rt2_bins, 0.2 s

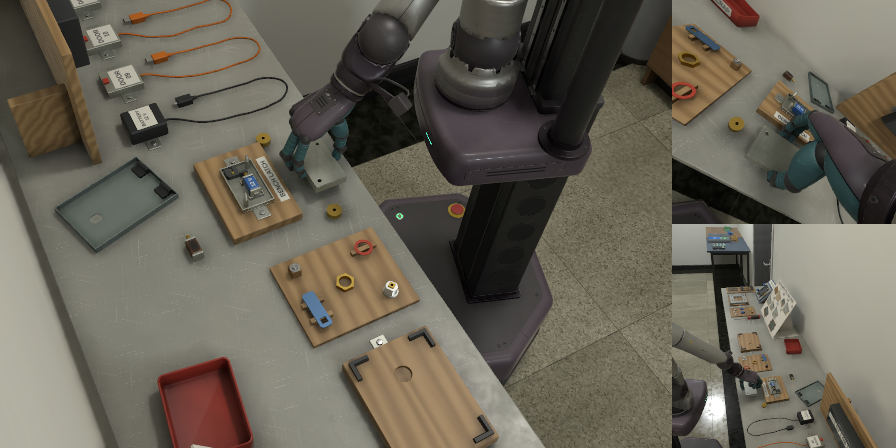R 368 150 38, 0 0 -100, 94 34 0, 51, tips 15 12 124, 23 78 125, 6 77 125, -10 43 56, -22 42 51. Base. Camera 526 983 1013, -14 -58 -80, -99 16 6

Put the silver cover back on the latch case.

0 145 131 154 128 128 128 160 128 128 128 128 128 128 128 128 128 128 128 128 128 128 128 128 128 128
